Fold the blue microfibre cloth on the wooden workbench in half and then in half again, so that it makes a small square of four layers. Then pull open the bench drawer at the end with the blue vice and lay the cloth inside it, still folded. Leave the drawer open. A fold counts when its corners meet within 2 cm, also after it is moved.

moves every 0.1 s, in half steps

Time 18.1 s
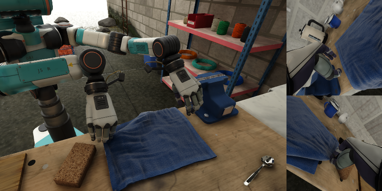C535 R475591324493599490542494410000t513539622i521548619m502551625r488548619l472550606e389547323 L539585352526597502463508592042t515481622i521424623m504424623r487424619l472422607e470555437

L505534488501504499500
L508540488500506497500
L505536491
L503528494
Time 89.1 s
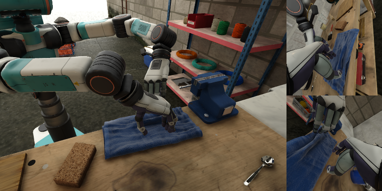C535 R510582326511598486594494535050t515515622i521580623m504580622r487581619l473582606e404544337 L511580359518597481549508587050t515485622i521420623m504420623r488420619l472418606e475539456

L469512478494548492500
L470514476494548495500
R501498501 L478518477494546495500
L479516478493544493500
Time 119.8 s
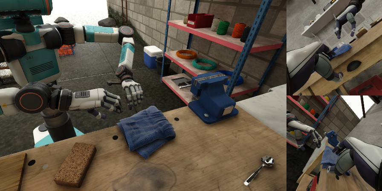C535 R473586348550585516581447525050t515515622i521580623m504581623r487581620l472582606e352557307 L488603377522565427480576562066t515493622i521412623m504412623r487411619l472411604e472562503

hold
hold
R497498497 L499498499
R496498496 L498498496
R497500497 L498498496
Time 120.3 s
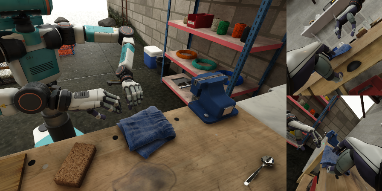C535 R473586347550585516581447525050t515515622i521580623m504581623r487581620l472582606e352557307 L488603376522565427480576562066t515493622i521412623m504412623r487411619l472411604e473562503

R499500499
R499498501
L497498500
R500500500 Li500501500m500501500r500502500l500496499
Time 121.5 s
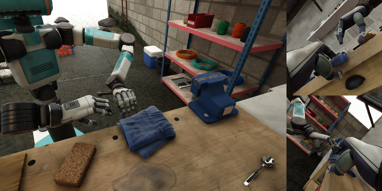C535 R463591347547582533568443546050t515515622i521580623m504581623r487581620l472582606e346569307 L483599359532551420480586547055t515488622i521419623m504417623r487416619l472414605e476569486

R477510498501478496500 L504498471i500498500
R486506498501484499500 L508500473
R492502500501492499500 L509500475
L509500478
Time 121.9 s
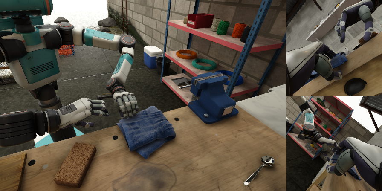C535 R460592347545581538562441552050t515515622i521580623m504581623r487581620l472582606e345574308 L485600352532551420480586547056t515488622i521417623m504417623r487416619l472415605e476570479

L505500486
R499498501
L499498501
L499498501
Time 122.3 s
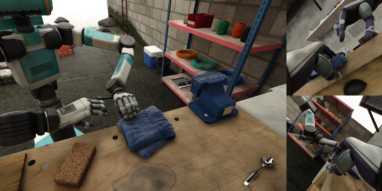C535 R460592347545581538562441552050t515515622i521580623m504581623r487581620l472582606e345574308 L485599351532551420480586547056t515488622i521417623m504417623r487416619l472415605e476570478

hold
L501500501
hold
R500500503
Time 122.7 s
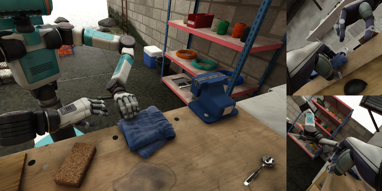C535 R460592347545581538562441552050t515515622i521580623m504581623r487581620l472582606e345574308 L485600351532551420480586547056t515488622i521417623m504417623r487416619l472415605e476570478

L497498500
R500500500
R499500499
hold
L499498499t500498500i500503500m500502500r500503500l500502501
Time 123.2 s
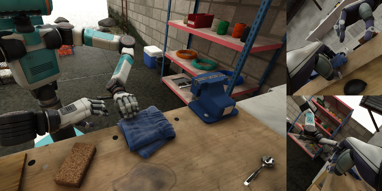C535 R460592347545581538562441552050t515515622i521580623m504581623r487581620l472582606e345574308 L485599351532551420480586547056t515488622i521417623m504417623r487416619l472415605e476570478

L500498497t500496500i500506500m500505500r500505500l500505501e501494493
L503498497t500496500r500505500
L501494499t500496500i500505500m500505500r500505500l501504501
L499488501i500505500m500505500r500505500l501501500
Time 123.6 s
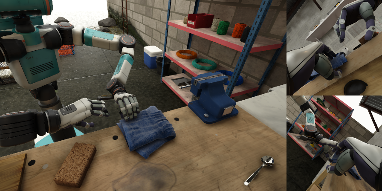C535 R461593347545581538562441552050t515515622i521580623m504581623r487581620l472582606e345574308 L486599351532551420480586547047t515484622i521423623m504422623r487421619l472420607e477569477

L497484503i500505500m500505500r500505500l500503501
R500498500 L499486501t500498500i500505500m500505500r500505500l500504501
R501500499 L500486497t500497500i500505500m500505500r500505500l500505501
L500484497t500497500i500505500m500504500r500505500l500505501
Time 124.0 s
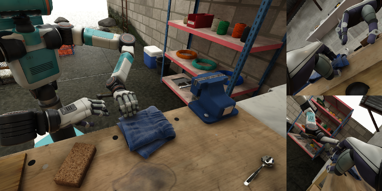C535 R460592347545581538562441552050t515515622i521580623m504581623r487581620l472582606e345574308 L485596351532551420480586547038t515482622i521429623m504428623r487428619l472424607e477568478

L500484497t500496500i500505500m500504500r500505500l500505500
L501486496t500495500i500505500m500504500r500505500l500505500
L503486497t500495500i500505500m500504500r500505500l500504500
L501486499t500495500i500505500m500504500r500505500l500506500
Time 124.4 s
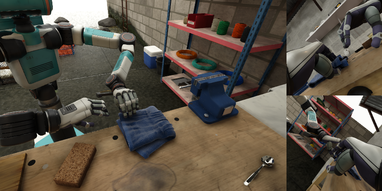C535 R460592347545581538562441552050t515515622i521580623m504581623r487581620l472582606e345574308 L486593350532551420480586547028t515477622i521435623m504433623r487434619l472430608e477566477

L500488500t500495500i500505499m500504500r500505500l500506500
L500492500t500495500i500505499m500504500r500505500l500505500
L499498501t500495500m500504500r500505500l500505500
L499502504t500495500i500501500m500504500r500505500l500505500
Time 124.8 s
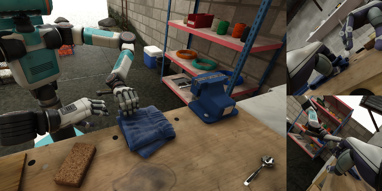C535 R460592347545581538562441552050t515515622i521580623m504581623r487581620l472582606e345574308 L486591350532551420480586547017t515472622i521441622m504438623r487440619l472436608e477565477

L499504504t500495500m500505500r500505500
L497504503t500495500m500505500r500505500l500505500
Lt499494500i500503499m500505500r500505500l500504500
L499500501t499494500i500504499m500505500r500505500l500505500
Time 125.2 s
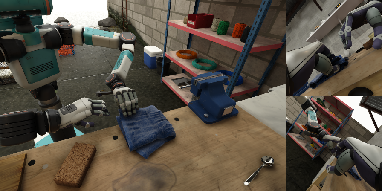C535 R460592347545581538562441552050t515515622i521580623m504581623r487581620l472582606e345574308 L486592350532551420480586547010t515467622i521441622m504443623r487446619l472442608e477566478

Lt500494500m500505500r500505500l500505499
Lt500493499i500498500m500506499r500505500l500505499
L499498501t500492499m500507499l500505499
Lt499493499m500507499
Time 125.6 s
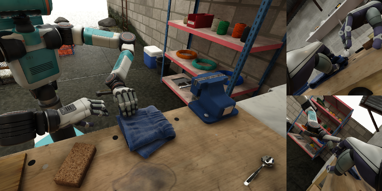C535 R460592347545581538562441552050t515515622i521580623m504581623r487581620l472582606e345574309 L485592350532551420480586547005t516464623i521441622m504446624r487451619l472448607e477566477

L501500501t499497499i500499501m500507499
Li500499500m501503498
R500498500 L502500504m501503498
L503500503i500502500
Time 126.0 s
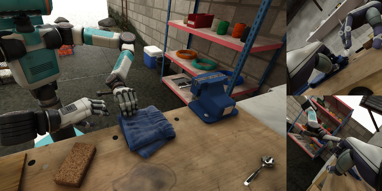C535 R461592347545581538562441552050t515515622i521580623m504581623r487581620l472582606e346574309 L486593351532551420480586547006t516464623i521439622m504446624r487452619l472450606e477566478

Li500504499
Li500505499
R497500500
Li500501500
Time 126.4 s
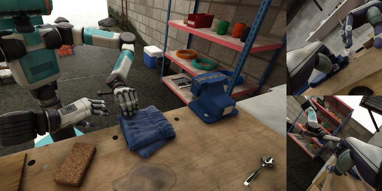C535 R460592347545581538562441552050t515515622i521580623m504581623r487581620l472582606e345574308 L486593351532551420480586547005t516464623i521442622m504446624r487452619l472450606e477566478

Li500503499
Li500505499
Li500504499
Li500502500
Li500504499
Li500505499
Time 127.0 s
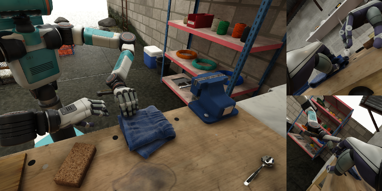C535 R460592347545581538562441552050t515515622i521580623m504581623r487581620l472582606e345574308 L486593351532551420480586547004t516465623i522444621m504446624r487452619l472450606e477566478

hold
Li500505498
Li499505498
L500500500
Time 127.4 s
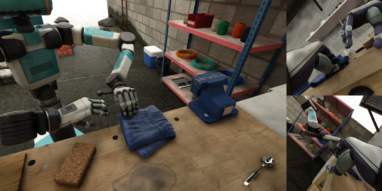C535 R460592347545581538562441552050t515515622i521580623m504581623r487581620l472582606e346574309 L486593351532551420480586547004t516465624i522446621m504446624r487452619l472450606e477566478

L499500499i499495501
hold
L500498500
Li500498501
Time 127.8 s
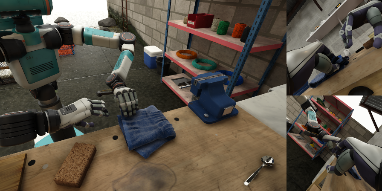C535 R460592347545581538562441552050t515515622i521580623m504581623r487581620l472582606e345574308 L486593351532551420480586547006t516464623i521440622m504446624r487452619l472450606e477566478

Lt500493498i500496501m500504498r500496500l501498500
R500498503t500497500i500503500m500503500r500503500l500504499 Lt500487495i500499500m500505497r500495500l500496501
R499496501t500493500i500506500m500506500r500507500l500507498 L500496500t500493497i500499500m500500498r500493501l500493501
Rt500490499i500509499m500510500r500510500l500508497 L501494496t499503499i500497500m500492499r500485502l499489501
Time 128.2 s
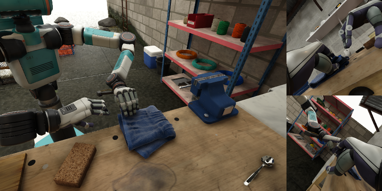C535 R460592347545581538562441552058t515511622i521585623m504584623r487585620l472586605e345574308 L486592351532551420480586547005t516462622i521438622m503445624r487446620l472444607e477566478

R497494497t500489500i500511499m500511500r500511500l500508497 L500498497t499510500i500495501m501488499r500486500l500489501
R498494496501500499500t500491500i500509499m500509500r500509500l500507497 L499504501t499511500m501488499l501488500
R498492496 L497508506t500509500r500494499l501492500
R497492497501500499500 L496510507t500503500m500497500r500498499
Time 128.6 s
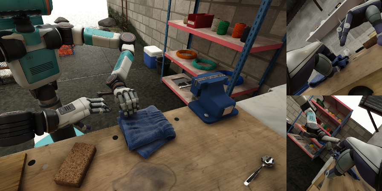C535 R460591346546580539562440551078t515501622i521594622m504594623r487595620l472594602e345574308 L486593351532551420480586547025t515472622i521433623m504432623r487433620l473432608e477566478

R497492497 L496512510
R497494497501500499500 L496514510m500501500
R497492497 L493512510
R498494496501500499500 L495512509
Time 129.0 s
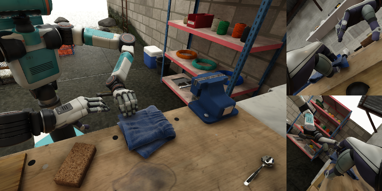C535 R459589345547579539561439551079t515500622i521595622m504595623r487596620l472594602e344574308 L485596353532551420480586547024t515472622i521433623m504433623r487433619l472431608e477568479

R500494497 L498510509
R500496500 L499504507
L499502504
R500498500
